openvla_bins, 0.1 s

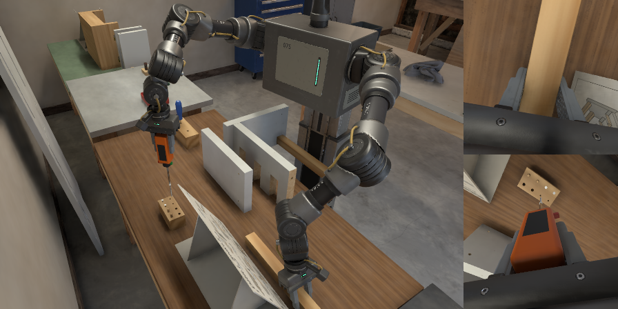R -223 -21 1097, 1 81 58, -97 -13 19, 42. L 207 428 969, 19 93 32, -85 32 -43, 38. Base. Camera 937, -1 -81 -59

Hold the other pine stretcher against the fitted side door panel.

128 128 128 128 128 128 74 128 125 126 128 128 128 0 128 128 128
